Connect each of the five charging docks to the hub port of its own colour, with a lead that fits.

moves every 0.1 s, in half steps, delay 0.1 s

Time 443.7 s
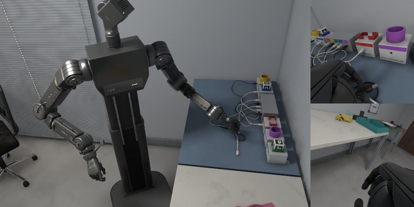C535 R415766470534594505514500401010t514523591i514556592m505537562r492534555l482533550e339705535 L594775545529590468426500433002t515473590i516453592m506463553r491464547l482465543e514714597

L517500532500496500500e509490514 B500495492
L514500523500496500500 B500496494
hold
L503498514 B500499498
L500500517500498500500 B501500498
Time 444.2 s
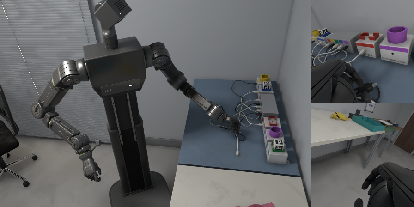C535 R411766470534594504511500401010t514523591i514556592m505537562r492534555l482533550e336705537 L594775546529590468426500433002t517473590i517453591m506463553r491464547l482465543e514713596

L497500522500496500500 B502501495
L495500527 B504502493
L495500534500494500500 B505502490
L492500543500494500500 B506502488
L490500553500492500500e483484528 B506502485
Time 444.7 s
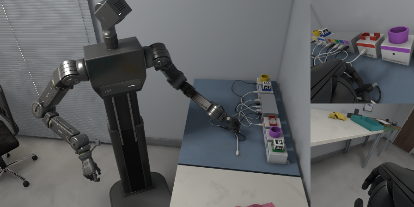C535 R410766469534594503509500400010t514523591i514556592m505537562r492534555l482533550e337705538 L595775546529590468426500433002t517473590i517453591m506463553r491464547l482465543e514712595

L490500562500492500500e481482533 B507503483
L487500570500490500500e478480537 B509503482
L487500574500490500500 B510504480
L486498580500490500500 B510504479
L485500585500488500500 B510504477
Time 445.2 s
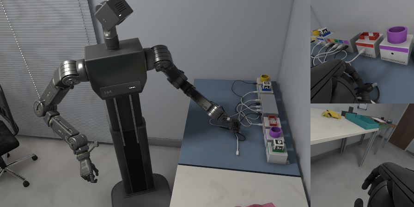C535 R407766468534594501503500400010t514523591i514556592m505537562r492534555l482533550e338705540 L595775546529590468426500433002t517473590i517453591m506463553r491464547l482465543e515709594

L485500591500488500500 B511503476
L483498593500488500500e466474539 B512504475
L483498594502486499500e468472539 B512504475
L484500594502486499500e469470539 B511504476
L486500595502486499500 B511504476
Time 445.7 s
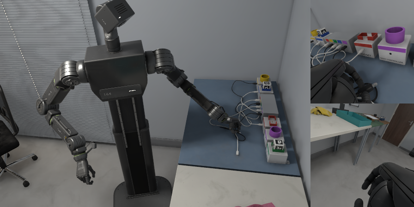C535 R402766465534594498494500400010t514523591i514556592m505537562r492534555l482533550e340705544 L595775545529590467426500433002t517473590i517453591m506463553r491464547l482465543e515703589

L485500594500488500500 B511504476
L485498591500488500500 B511504476
L486498587500488500500 B510503478
L484498582500488500500e471476528 B510503479
L486500577500490500500e473476525 B509503481
